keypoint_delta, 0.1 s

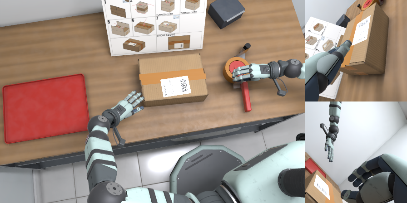R 326 1025 361, -77 64 -5, -64 -77 -7, 16, tips 12 25 105, 17 53 105, 3 54 105, -10 54 103. L -88 1061 232, 3 100 5, -61 6 -79, 24, tips 47 -87 62, 23 -121 81, 4 -127 87, -15 -121 82. Base. Camera 1222, 1 97 26, 100 -1 0

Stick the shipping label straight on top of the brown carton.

R500500500t500500500i500500500m499501500r500500500 L445485477500500498503498507t500500500i500500500m500499499r500500500 B500500500
